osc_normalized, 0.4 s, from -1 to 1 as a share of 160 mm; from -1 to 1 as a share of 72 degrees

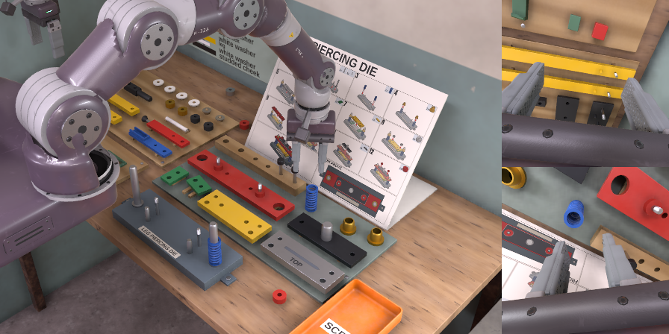R 555 -238 97, 0 0 -100, -64 77 0, 41. L 399 503 162, 0 0 -100, 0 100 0, 94. Base. Camera -303 -929 934, 56 56 -61, 71 -71 0

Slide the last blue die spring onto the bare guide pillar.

[-0.061, -0.112, -0.032, 0.000, 0.000, 0.000, 0.12, 0.000, 0.000, 0.000, 0.000, 0.000, 0.000, -1.00, 0.000, 0.000, 0.000]
